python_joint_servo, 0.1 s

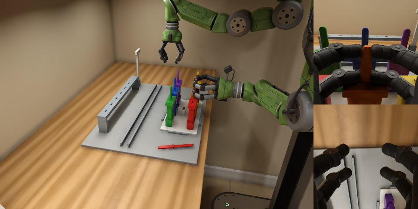R joints 14 -9 71 45 130 135 -64, 508 -304 139, 0 0 -100, -100 1 0, 41, tips 19 -28 147, 18 29 147, -18 28 146, -18 -29 146. L joints -78 -37 26 89 60 92 -15, 371 0 149, 100 -3 -1, -3 -100 1, 6, tips 19 12 129, 18 -10 129, -18 -11 129, -18 12 129. Torso joints 829. Base. Camera 297 866 549, 21 -85 -49, -97 -24 0
right.servo_j([0.245, -0.162, 1.237, 0.777, 2.264, 2.359, -1.114])
right.gripper.move(0.041)
right.move_thumb(0.019, -0.028, 0.147)
right.move_index(0.018, 0.029, 0.147)
right.move_middle(-0.018, 0.028, 0.146)
right.move_ring(-0.018, -0.029, 0.146)
left.servo_j([-1.366, -0.642, 0.451, 1.556, 1.051, 1.599, -0.256])
left.gripper.move(0.006)
left.move_thumb(0.019, 0.012, 0.129)
left.move_index(0.018, -0.010, 0.129)
left.move_middle(-0.018, -0.011, 0.129)
left.move_ring(-0.018, 0.012, 0.129)
torso.move(0.829)
base.move(0.000, 0.000, 0.000)

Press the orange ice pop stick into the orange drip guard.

right.servo_j([0.246, -0.164, 1.238, 0.779, 2.264, 2.359, -1.114])
right.move_thumb(0.019, -0.029, 0.146)
left.servo_j([-1.371, -0.640, 0.450, 1.553, 1.047, 1.606, -0.257])
left.gripper.move(0.000)
left.move_thumb(0.019, 0.000, 0.122)
left.move_index(0.018, 0.009, 0.117)
left.move_middle(-0.018, 0.008, 0.117)
left.move_ring(-0.018, -0.007, 0.117)
